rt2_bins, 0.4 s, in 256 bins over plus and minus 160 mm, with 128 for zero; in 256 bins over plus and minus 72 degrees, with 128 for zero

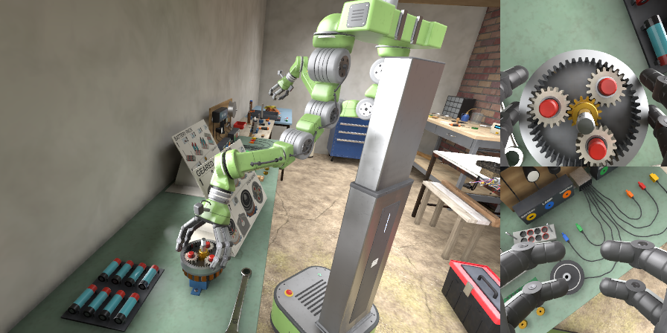R 665 -80 399, 61 11 -78, 19 -98 1, 27, tips 18 -21 131, 18 21 130, -18 21 131, -18 -22 131. L -38 744 88, -20 45 -87, 91 41 0, 98, tips 19 57 146, 18 -57 147, -18 -65 145, -18 66 145. Base. Camera -547 990 564, 74 -57 -36, -58 -81 8

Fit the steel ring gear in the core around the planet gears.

0 128 128 128 128 128 128 201 128 128 128 128 128 128 128 128 128 128 128 128 128 128 128 128 128 128 22 128 136 127 128 119 128 128 87 131 128 169 132 128 128 128
